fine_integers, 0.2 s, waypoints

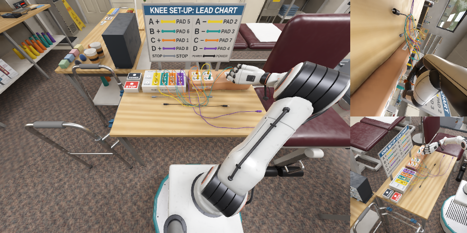R 733 -231 112, 94 9 -33, -9 100 1, 0, tips 25 54 155, 26 79 157, 9 65 88, -14 62 79, -32 60 71. Base. Head 0 54. Camera 14 155 625, 58 0 -81, 0 -100 0
73329,-23129,11212,-767,19103,743,0,2515,5370,15454,2593,7898,15652,940,6453,8820,-1450,6172,7852,-3155,5998,7129,0,0,0,11,9510

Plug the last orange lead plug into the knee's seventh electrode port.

73326,-23084,10391,-770,19112,740,0,2674,6295,15030,2696,7085,15236,941,6403,8761,-1474,6193,7737,-3140,5980,7116,1,0,0,4,9506
